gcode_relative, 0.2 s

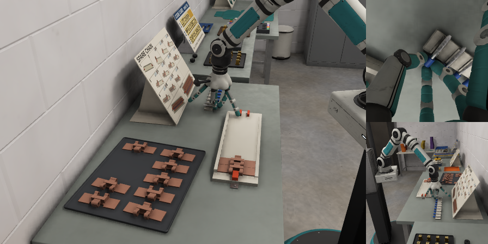R 486 -388 22, 4 -4 -100, -59 -81 1, 9, tips 0 -12 147, 106 -34 135, 8 11 147, -7 9 147, -108 -35 134. Base. Camera 764 912 703, -9 -86 -50, -99 11 -2

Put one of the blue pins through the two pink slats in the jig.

G91 G1 X-0.5 Y2.1 Z17.4 A0.0 B0.0 C0.0 S0.0
